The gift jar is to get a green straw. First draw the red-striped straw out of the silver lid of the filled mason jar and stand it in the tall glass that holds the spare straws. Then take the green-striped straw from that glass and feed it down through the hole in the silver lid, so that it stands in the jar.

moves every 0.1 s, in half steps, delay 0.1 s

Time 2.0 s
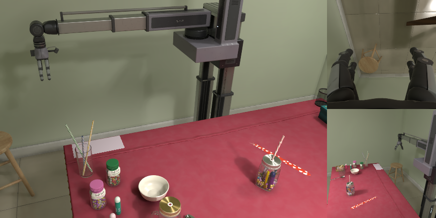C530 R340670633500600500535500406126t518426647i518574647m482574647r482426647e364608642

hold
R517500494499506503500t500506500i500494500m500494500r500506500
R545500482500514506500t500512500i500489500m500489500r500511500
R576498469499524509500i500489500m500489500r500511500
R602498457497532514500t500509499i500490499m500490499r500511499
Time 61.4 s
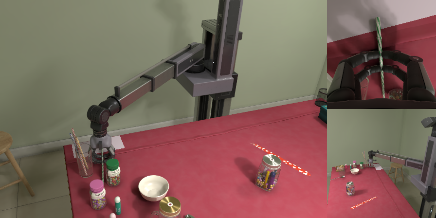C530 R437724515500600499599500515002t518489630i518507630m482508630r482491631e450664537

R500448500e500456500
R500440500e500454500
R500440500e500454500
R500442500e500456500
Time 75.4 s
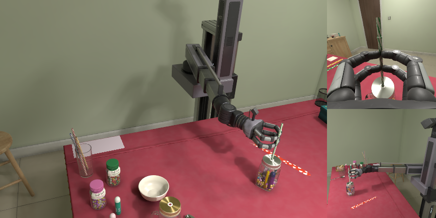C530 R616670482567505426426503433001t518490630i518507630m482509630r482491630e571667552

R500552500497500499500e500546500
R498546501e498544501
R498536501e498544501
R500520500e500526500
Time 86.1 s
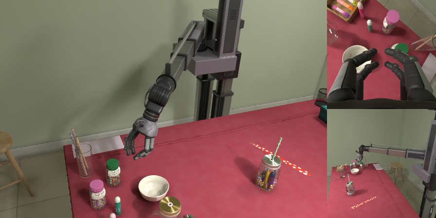C530 R475682476460587472420482557017t519483646i518516646m482515647r482485646e506628517

R401470502497540527500m500501500
R399464502496542529500
R403458503494540532500
R407452501492538532500
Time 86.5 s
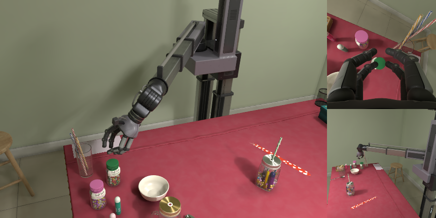C530 R453676477438577486445470578018t519483647i518517647m482517647r482483646e498628509

R427458503490530527500
R449470501492520520500
R473482501495512510500
R491492499499504504500
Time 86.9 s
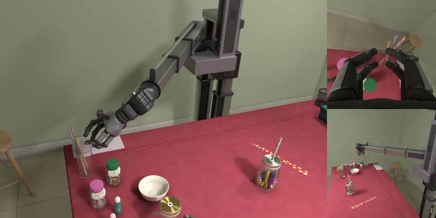C530 R437667477423563498470466589018t519483647i518517647m482517647r482483646e491628503

R500498500
hold
hold
R488500502
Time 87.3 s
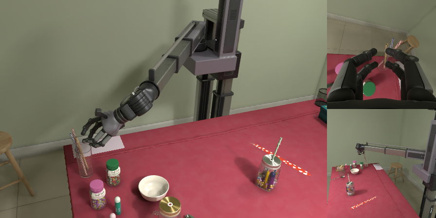C530 R435666477421562499472466590018t519483647i518517647m482517647r482483646e491628502

R476502504499500498500
R465502510
R464502511499502498500
R463502505
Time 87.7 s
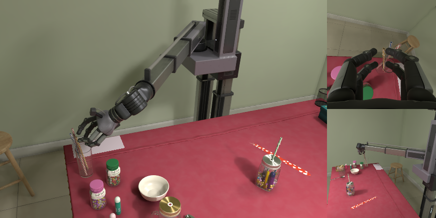C530 R430666479422562499472467590018t519483647i518517647m482517647r482483646e487628503

R464502494
R469500492
R476500494
R488500496
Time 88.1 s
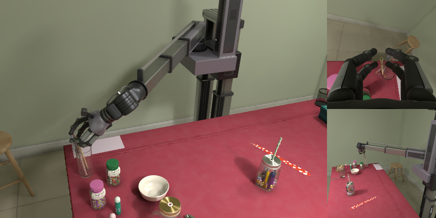C530 R423667478422563499472467590018t519483647i518517647m482517647r482483646e480628502

R495500498
hold
hold
Rt500503500i500497500m500497500r500503500
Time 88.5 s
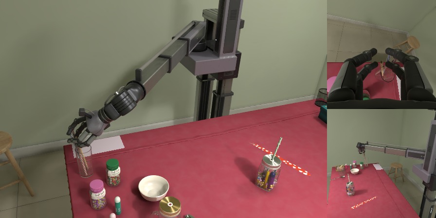C530 R422667478422563499472467590018t519483647i518517647m482517647r482483646e478628502

Rt500505500i500495500m500495500r500505500
Rt500505500i500494500m500495500
Rt500505500i500494500m500494500r500505500
Rt500505500i500494500m500494500r500505500
Rt500505500i500494500m500494500r500505500
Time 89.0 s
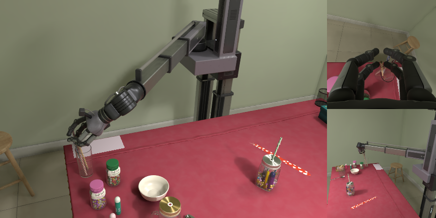C530 R422667478422563499472467590007t519488647i518512647m482512647r482488647e478628502

Rt500505500i500494500m500499500r500501500
Rt500501500i500498499m500496499r500503499
Rt500504497i500492496m500490495r500509496
Rt500509495i500486492m500483492r500516493
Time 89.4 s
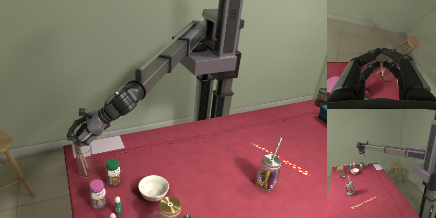C530 R422667478422563499472467590000t519493647i518507647m482510648r482490647e478628502

Rt500512493i500482489m500478488r500521489
Rt500505498i500491496m500488495r500511495
Rt500500499i500498499m500495498r500505498
Ri500499499
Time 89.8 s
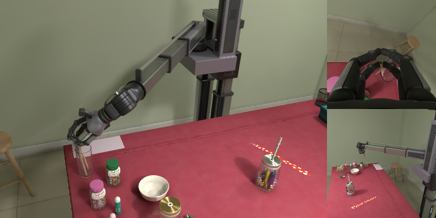C530 R422667478422563499472467590000t519494646i518505645m482508647r482491646e478628502

R503498509494500502500
R507494521488498502500
R512490534482498504500
R515486543479498506500
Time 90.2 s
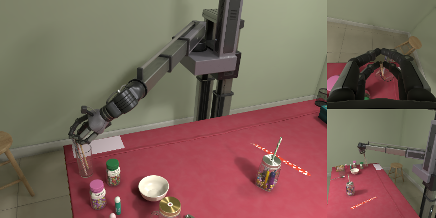C530 R423666480421562495472472592000t519492645i518506645m482509647r482490647e479628505

R516484545475498507500
R515480543475498507500
R514478544475498507500t500502500
R514478544475498507500
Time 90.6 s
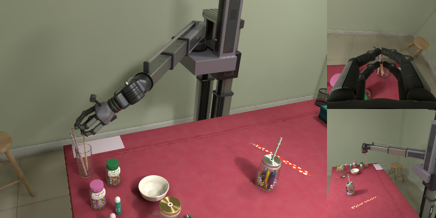C530 R426662489418555483472487595000t519492645i518506645m482509647r482490647e484628521

R514476546473498508500i500497499
R514474546475498507500
R512478540479498506500
R509482531485500505500
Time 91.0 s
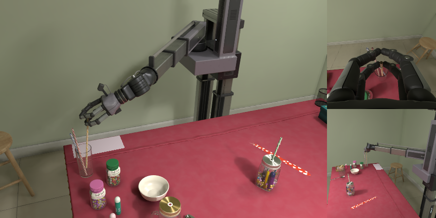C530 R429657499416547472471504596000t519493646i518506645m482509647r482490647e489628537

R505490515492500503500
hold
hold
hold
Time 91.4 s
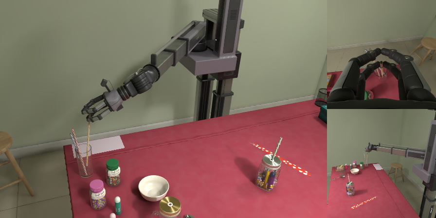C530 R430655502415544470470508595000t519493646i518506645m482509647r482490647e491628544

R500504500
R500518500e500516500
R500532500e500532500
R500538500e500540500
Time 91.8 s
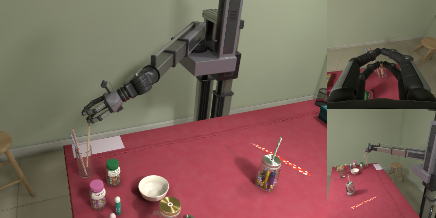C530 R430658502416544470470508595000t519493646i518506645m482509647r482490647e491629543

R500532500e500532500
Re500518500
R500504500
hold
